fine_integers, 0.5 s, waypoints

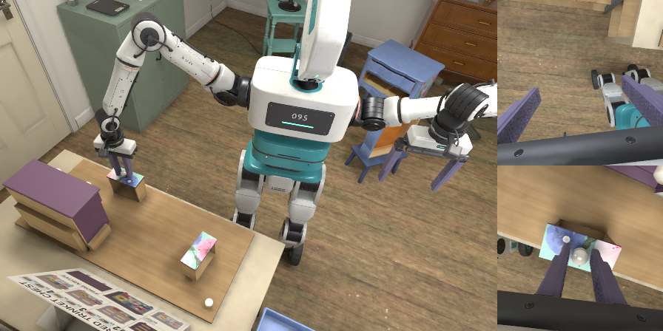R 249 -582 140, 0 0 -100, -3 -100 0, 32. L 340 300 467, 0 0 -100, 0 -100 0, 128. Base. Camera 944 -82 1106, -65 -4 -75, -16 98 8
24858,-58216,13982,31399,-462,13,3237,34003,30030,46671,31411,-10,3,12800,0,0,0

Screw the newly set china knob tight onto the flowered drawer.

24857,-58200,13839,31034,4869,4,3214,34019,29912,46717,31412,-9,-5,12800,-2,-1,1
